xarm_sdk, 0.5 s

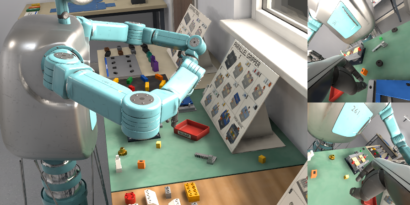R 399 -160 134, 0 0 -100, -34 94 0, 11, tips 15 28 125, 15 66 125, 6 44 74. L 488 162 67, -5 -4 -100, 77 64 -6, 0, tips 15 -37 124, 16 -55 126, 7 -44 67. Base. Camera 199 -1359 773, 11 90 -42, 99 -15 -6
right.set_servo_cartesian([399.3, -160.0, 133.8, -179.8, -0.2, -160.1])
right.set_gripper_position(102)
right.move_thumb(15.1, 28.1, 124.5)
right.move_index(15.0, 65.7, 125.3)
right.move_middle(6.3, 43.6, 74.0)
left.set_servo_cartesian([488.1, 161.8, 67.4, -176.3, 0.1, 129.8])
left.set_gripper_position(0)
left.move_thumb(15.0, -36.7, 124.3)
left.move_index(16.1, -54.8, 125.9)
left.move_middle(6.6, -44.0, 66.5)
base.move(0.0, 0.0, 0.0)

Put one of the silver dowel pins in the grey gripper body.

right.set_gripper_position(105)
right.move_thumb(14.8, 28.0, 124.4)
right.move_index(14.7, 65.8, 125.4)
right.move_middle(6.3, 43.7, 74.2)
left.set_servo_cartesian([467.0, 153.9, 93.0, -176.1, -0.1, 125.6])
left.move_thumb(16.0, -45.0, 122.3)
left.move_index(17.2, -46.7, 123.3)
left.move_middle(6.6, -44.5, 63.3)
